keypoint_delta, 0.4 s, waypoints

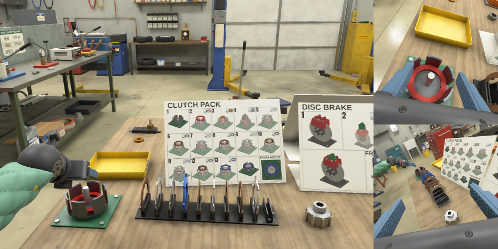R 537 238 650, -90 22 37, 40 14 91, 110. L -305 422 739, 6 59 80, 100 -4 -4, 72. Base. Camera 1359, 0 35 94, 100 1 0

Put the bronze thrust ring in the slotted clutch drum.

R500500500501500500501500500 L524459530464569446467561405 B500500500
